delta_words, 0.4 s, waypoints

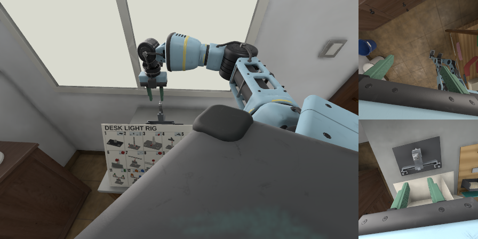R -110 345 519, 0 100 1, 100 0 -2, 42. L -560 224 -229, 0 100 0, 66 0 75, 110. Base. Head -49 43. Camera 1440, 0 68 73, 100 0 0

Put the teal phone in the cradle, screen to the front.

R left 2 up 1 near 2 tipaway 0 L left 2 down 1 near 2 tipaway 0 B489552499 E500500
